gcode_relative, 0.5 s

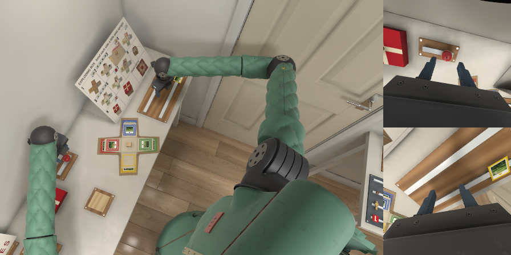R 611 -559 862, 0 0 -100, -22 -98 0, 56. L 807 -40 890, 0 0 -100, 14 -99 0, 52. Base. Camera 270 60 2076, 9 -39 -92, -87 -48 12

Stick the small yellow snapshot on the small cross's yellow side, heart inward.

T1 G91 G1 X-18.2 Y-115.4 Z-0.3 A0.0 B0.0 C18.6 S56.3
